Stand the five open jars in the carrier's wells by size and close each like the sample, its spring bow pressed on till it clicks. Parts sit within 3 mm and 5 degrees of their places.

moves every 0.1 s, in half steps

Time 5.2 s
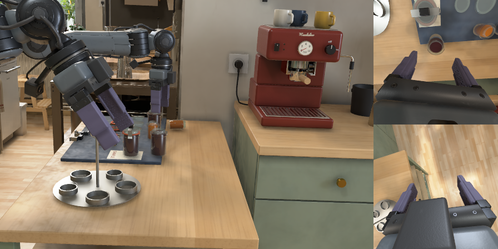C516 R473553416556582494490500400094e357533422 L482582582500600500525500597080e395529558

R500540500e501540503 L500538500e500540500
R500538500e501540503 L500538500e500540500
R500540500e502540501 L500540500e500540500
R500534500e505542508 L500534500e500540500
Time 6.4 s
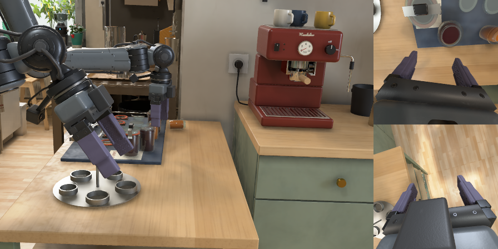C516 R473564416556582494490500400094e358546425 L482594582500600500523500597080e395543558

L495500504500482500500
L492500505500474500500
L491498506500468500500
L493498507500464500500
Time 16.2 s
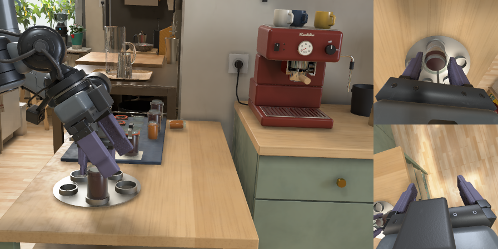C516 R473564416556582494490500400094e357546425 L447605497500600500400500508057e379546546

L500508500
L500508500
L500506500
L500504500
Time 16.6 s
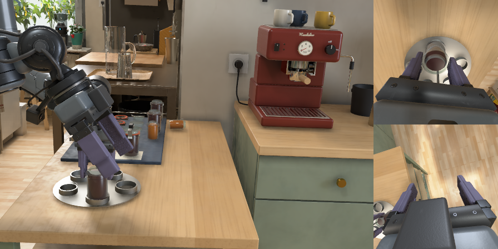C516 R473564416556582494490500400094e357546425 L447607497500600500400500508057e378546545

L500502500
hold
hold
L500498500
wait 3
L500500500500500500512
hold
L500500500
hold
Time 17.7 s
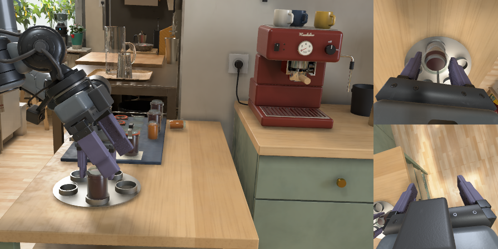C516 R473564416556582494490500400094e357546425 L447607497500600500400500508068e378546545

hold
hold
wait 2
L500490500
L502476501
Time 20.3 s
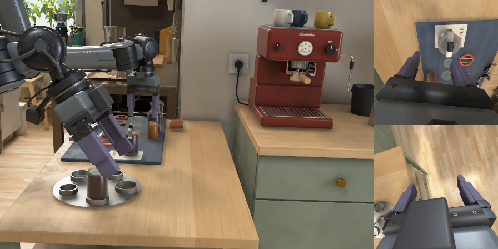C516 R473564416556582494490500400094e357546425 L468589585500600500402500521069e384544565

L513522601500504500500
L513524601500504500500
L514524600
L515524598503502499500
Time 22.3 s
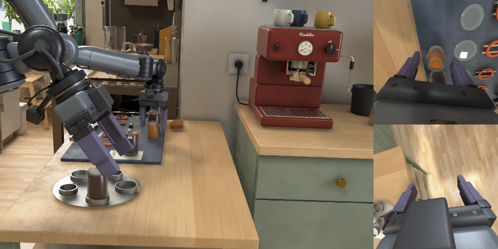C516 R473564416556582494490500400094e357546425 L474610622500600500403500525069e406536569

hold
L500502500500500500495
hold
hold
hold
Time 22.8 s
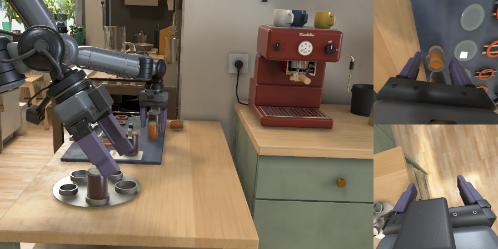C516 R473564416556582494490500400094e357546425 L474610622500600500403500525064e406536569

L498498499500500500495
hold
L500500500500500500495
hold
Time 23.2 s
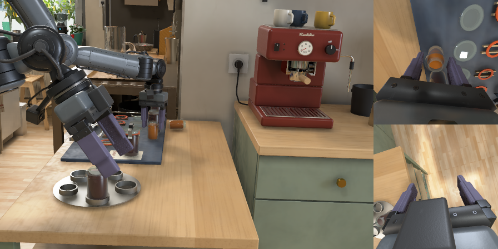C516 R473564416556582494490500400094e357546425 L474610622500600500403500525054e406536568

L500500500500500500495
L500500500
L500500500500500500495
hold
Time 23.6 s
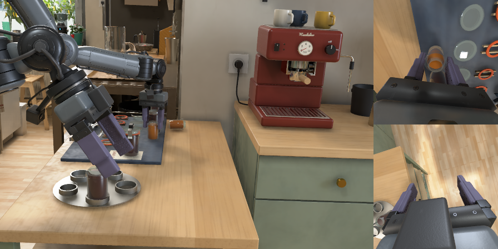C516 R473564416556582494490500400094e357546425 L474610622500600500403500525045e406536568

L500500500500500500495
hold
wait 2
L500490500
L500476500
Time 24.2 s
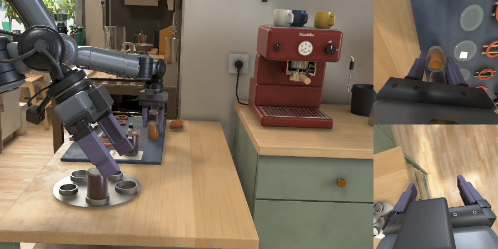C516 R473564416556582494490500400094e357546425 L474609622500600500403500525045e406536568

L504456493500496500500
L509442479500492500500
L516442453500484500500
L520452429499476502500
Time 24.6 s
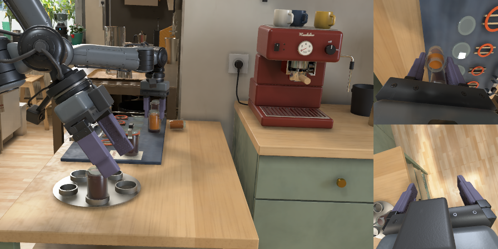C516 R473564416556582494490500400094e358546425 L476598617500600500402500519045e403538568

L519464412499470502500
L516476406500468500500
L512486401500466500500
L506492399500466500500
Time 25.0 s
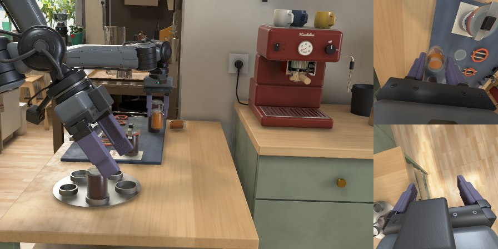C516 R473564416556583494490500400094e358546425 L479592596500600501400500494045e400540566

L498496401499466502500
L491500401497466501500
L481504401498466499500
L472506403500468500500e480506501
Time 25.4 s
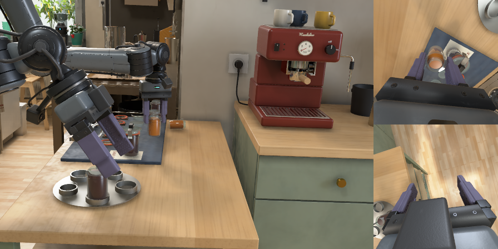C516 R473564416556582494490500400094e358546424 L477592574500600500405500468045e395542564

L466508406499468502500e476506504
L461508410499466502500e469510499
L451512413500466500500e461512498
L446516417500466500500e457510496
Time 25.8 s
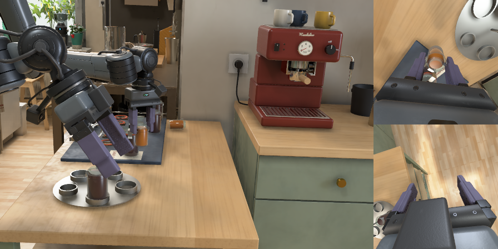C516 R473564416556582494490500400094e357546424 L468594554500600500416500445045e388544564

L443522422500468500500e454510489
L442526428500468500500e455510485
L446534441497472501500e457510474
L457540455497480501500e457510463
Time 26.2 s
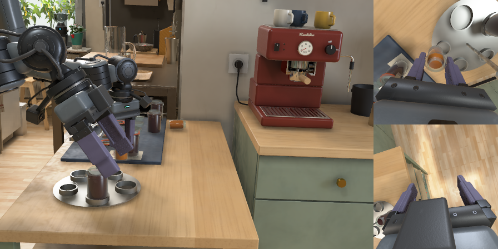C516 R473564416556582494490500400094e357546424 L457599539500600500430500429045e378546560

L476534475500488500500e467508462
L491524492
L500512500
hold
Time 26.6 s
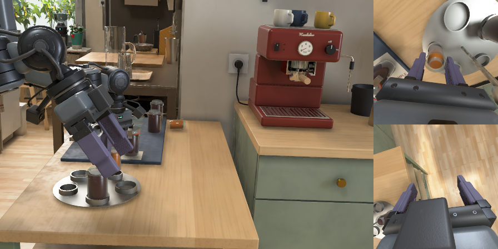C516 R473564416556582494490500400094e358546425 L452606535500600500436500423045e373547554

hold
hold
L500502500
L501506503
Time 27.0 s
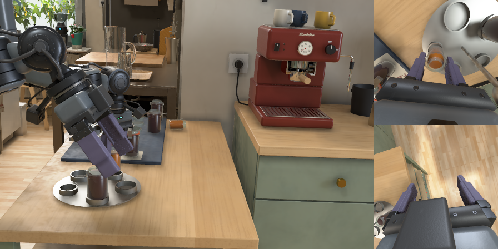C516 R473564416556582494490500400094e357546425 L452607535500600500435500424045e373547553

L501510503
L502510501
L501510498
L502510501
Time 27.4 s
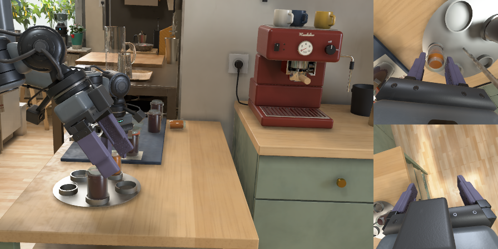C516 R473564416556582494490500400094e357546425 L452609535500600500436500424045e373547550

L500510500
L500510500
L500510500
L500508500
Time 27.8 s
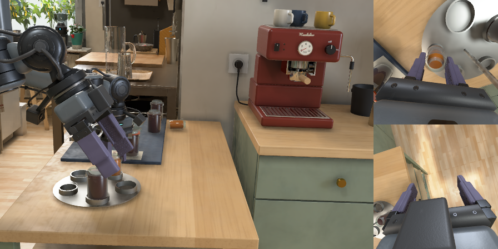C516 R473564416556582494490500400094e357546425 L452612535500600500436500424045e372547547

L500504500
hold
hold
L500502500500500500512
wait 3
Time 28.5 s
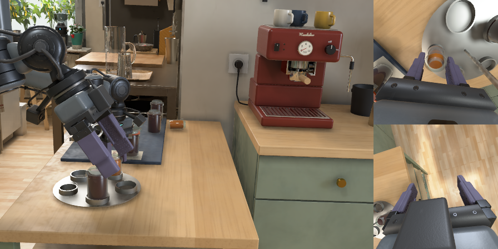C516 R473564416556582494490500400094e357546425 L453612535500600500436500424055e372547546

hold
hold
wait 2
L499488502
L501472506
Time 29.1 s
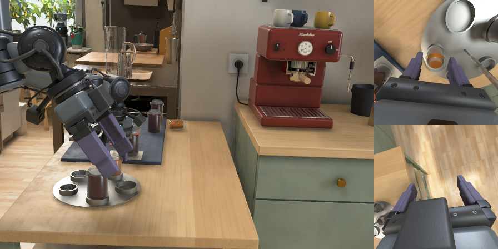C516 R473564416556582494490500400094e358546425 L452611535500600500435500424057e372547547

L506450520500502500500
L509432537500506500500
L512432563500510500500
L515440584499512502523
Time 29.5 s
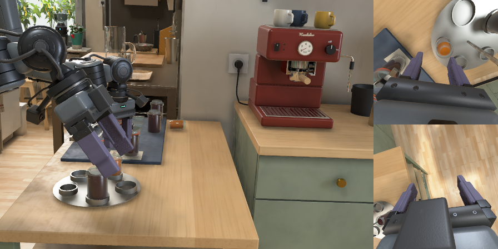C516 R473564416556582494490500400094e358546425 L454598543501600500432501426057e375546565

L519452596499514502500
L522464602500516500500
L520476604500518500500
L519484606500518500500
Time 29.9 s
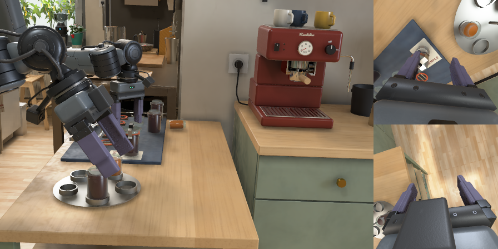C516 R473564416556582494490500400094e358546425 L459590565500600500424500435075e377544571

L522488605502516501500
L523492608502516501500
L522494610500518500500
L521498607501518498500
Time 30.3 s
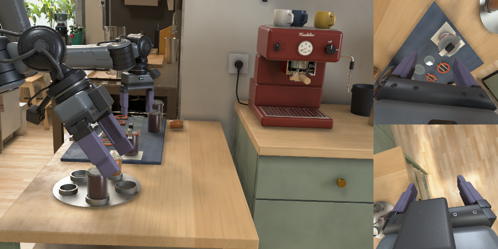C516 R473564416556582494490500400094e357546425 L463588586500600499417499445080e382543572

L521500607503516499500
L523502608502516501500
L524502609501518498500
L523504608501518498500
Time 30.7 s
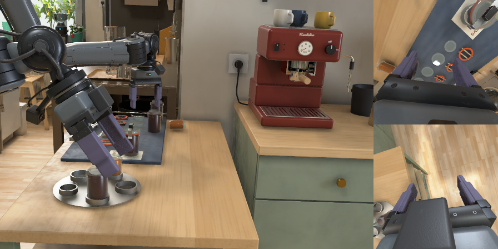C516 R473564416556582494490500400094e357546425 L468588613500600499409500458080e394540572

L521508607503516499500
L521510607503516499500
L520514597503516499500
L517516583503512499500
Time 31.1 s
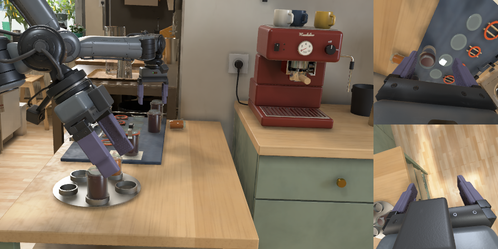C516 R473564416556582494490500400094e357546425 L472590633500600499405500468080e407533579

L512518555500508500500
L506518530
L501512513503502499500
hold
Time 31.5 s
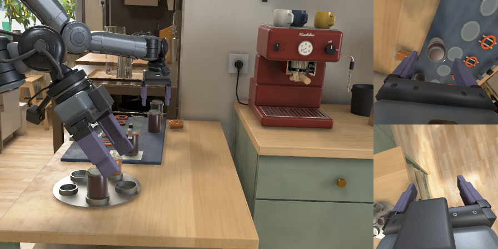C516 R473564416556582494490500400094e357546425 L475594644500600499404499474080e412527583

hold
L502500501
hold
hold
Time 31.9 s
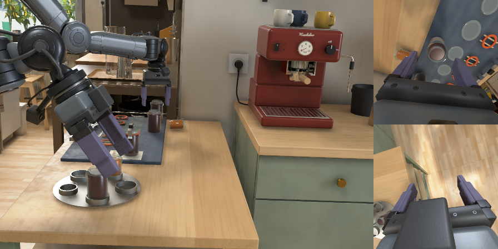C516 R473564416556582494490500400094e358546425 L475594644500600500403500474080e412528583

L498506499
L497516501
L496530499
L494540501
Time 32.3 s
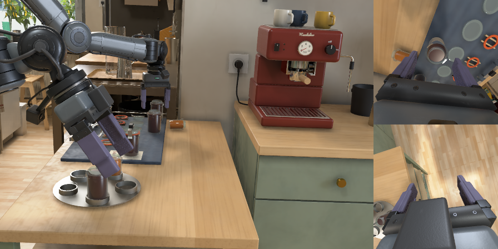C516 R473564416556582494490500400094e358546425 L474598644500600500403500474080e413527582

L494546501
L497546501
L502532501
L502520501
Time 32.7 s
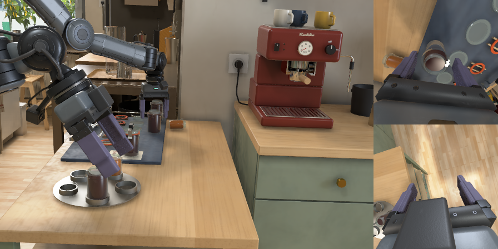C516 R473564416556582494490500400094e357546425 L473606644500600500403500474080e415526583

L500510500
hold
hold
L500500500500500500495
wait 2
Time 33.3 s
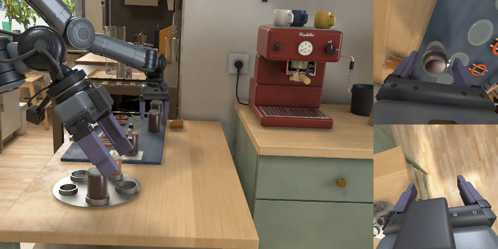C516 R473564416556582494490500400094e357546425 L473608644500600500403500474080e415525583

hold
hold
L500498500500500500495
hold
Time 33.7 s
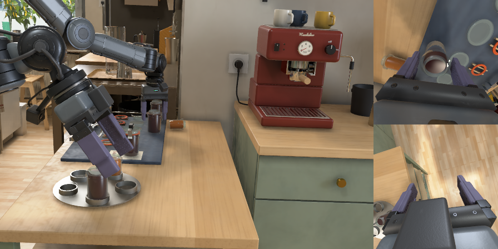C516 R473564416556582494490500400094e358546425 L473608644500600500403500474070e415525583

L500500500500500500495
hold
L500500500500500500495
hold
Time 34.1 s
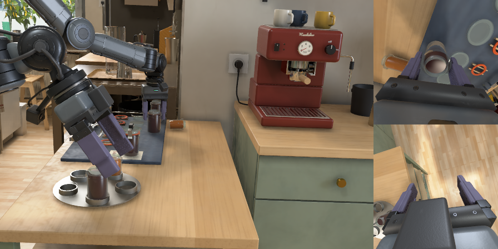C516 R473564416556582494490500400094e357546425 L474608644500600500403500474060e415525583

L500500500500500500495
hold
L500502500500500500495
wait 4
L500492500
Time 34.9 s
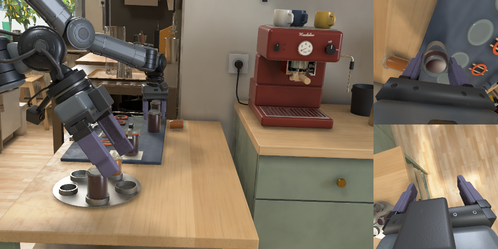C516 R473564416556582494490500400094e357546425 L474608644500600500403500474057e415525583

L500478500
L501464498
L504456491
L512460467
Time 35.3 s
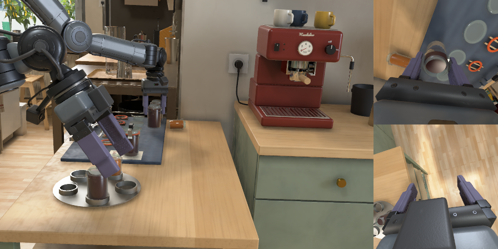C516 R473564416556582494490500400094e358546425 L474602644500600500403500474057e413528581

L522470440500502500500
L525484418
L528490406500502500500
L527494400
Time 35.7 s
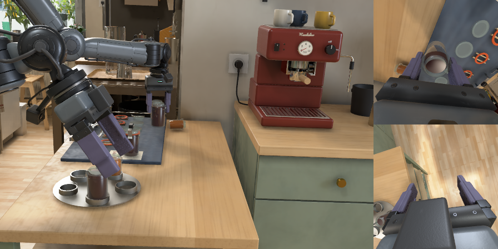C516 R473564416556582494490500400094e358546425 L478597629500600500403500475057e410533573

L522498400499504502500
L519500398
L514500397498502499500
L512500398498502499500
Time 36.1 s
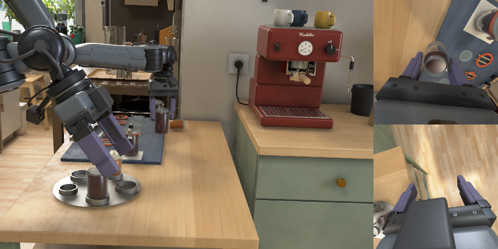C516 R473564416556582494490500400094e358546424 L483596604500600500403500477057e406537565

L507500397499504502500
L503498397500504500500
L497500398
L493500397500502500500
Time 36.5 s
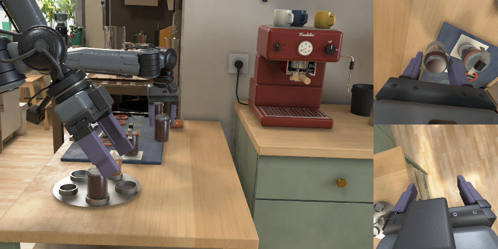C516 R473564416556582494490500400094e358546425 L483597581500600500402500479057e401540559

L491500396499504502500
L487500399
L482500400498502499500
L477500399500504500500
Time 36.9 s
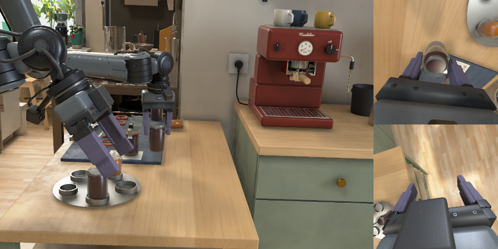C516 R473564416556582494490500400094e358546425 L481597561500600500402500481057e396542555

L473500399
L471498402500502500500
L467500404498504499500
L462502404
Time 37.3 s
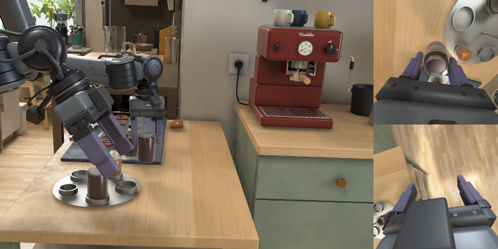C516 R473564416556582494490500400094e358546425 L475597538500600501401500484057e392544553

L461502406499502502500
L464506417499502502500
L467512433
L476516456500502500500
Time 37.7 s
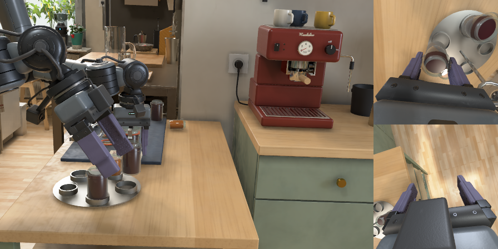C516 R473564416556582494490500400094e358546424 L465599517500600500401500485057e390544550

L486514477
L497508491
hold
hold
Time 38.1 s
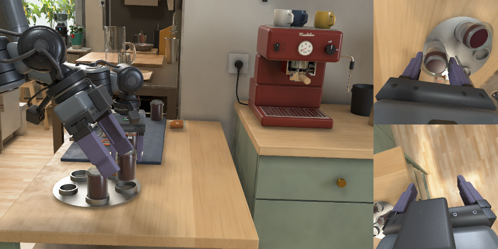C516 R473564416556582494490500400094e358546425 L464601514500600500401500486057e389545547

hold
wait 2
L500502500
L500508500
L498510499
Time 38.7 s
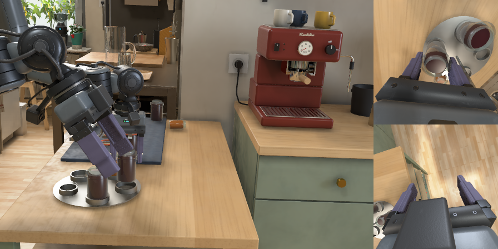C516 R473564416556582494490500400094e358546425 L464602514500600500401500486057e388545546

L499510497
L501510498
L502508501
L500510500
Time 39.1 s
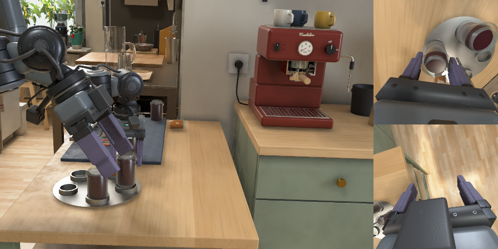C516 R473564416556582494490500400094e357546425 L464605514500600500401500486057e387545544

L500510500
L500508500
L500504500
L500504500
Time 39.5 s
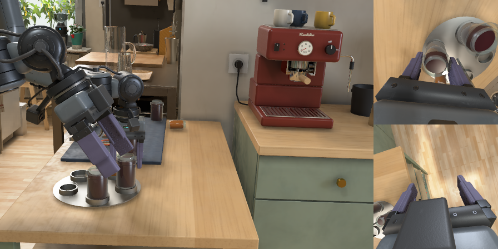C516 R473564416556582494490500400094e357546425 L464606514500600500401500486057e386545542

hold
hold
L500498500500500500500
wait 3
L501500498500500500512
hold
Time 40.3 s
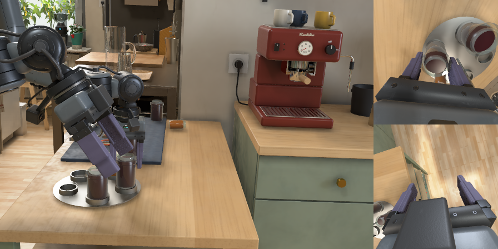C516 R473564416556582494490500400094e358546425 L464606514500600500401500486057e386545542

hold
L500500500
hold
hold
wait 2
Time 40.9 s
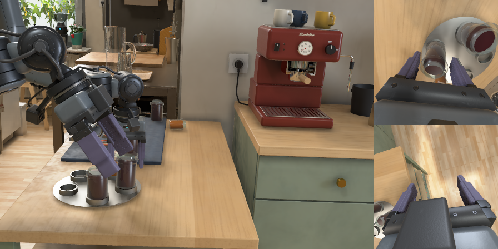C516 R473564416556582494490500400094e358546425 L464606514500600500401500486069e386545542

hold
hold
hold
hold
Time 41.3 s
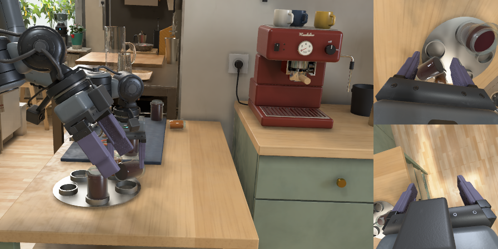C516 R473564416556582494490500400094e357546425 L464606514500600500401500486069e386545542

hold
hold
hold
R503492499499500497500 L501492503
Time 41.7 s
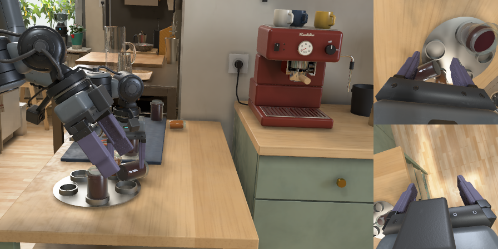C516 R473564416556582494490500400094e357546425 L464606514500600500401500486069e386545542

R507480500500500493500 L502480511
R516464501500500486500 L504464534
R525448502499500480500 L505454558500502500500
R532432499498500475500 L509458582
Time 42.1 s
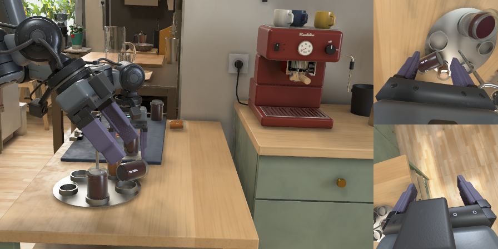C516 R477557416564576494490500400094e358546421 L464599521500600500401500487069e388545552

R537420498496500469500 L512468596500502500500
R539416499497500467500 L509476604
R537414498497500467500 L506480604500502500500
R538414501497500467500 L506484609
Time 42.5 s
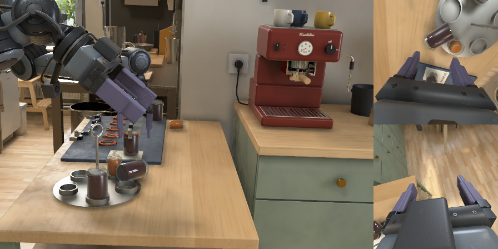C516 R485538416581559492490500400094e360544405 L466593543500600500401500488069e386545562

R536418500496500469500 L506488609500502500500
R532426499497500472500 L505490606500504500500
R524438499498500477500 L502490606
R516458501498500484500 L500488610502502501500
